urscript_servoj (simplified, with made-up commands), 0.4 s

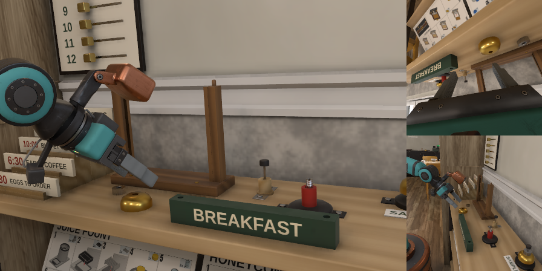R joints 11 -26 131 7 29 -10, 537 -80 937, 72 -8 -69, 11 99 -1, 80. Camera 151 -645 1129, 68 70 -20, 71 -71 -7
servoj([0.1939, -0.4525, 2.2928, 0.1204, 0.4977, -0.1739])
rq_move(69)

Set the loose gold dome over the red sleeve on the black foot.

servoj([0.0613, -0.4834, 2.3508, -0.0248, 0.4700, 0.0215])
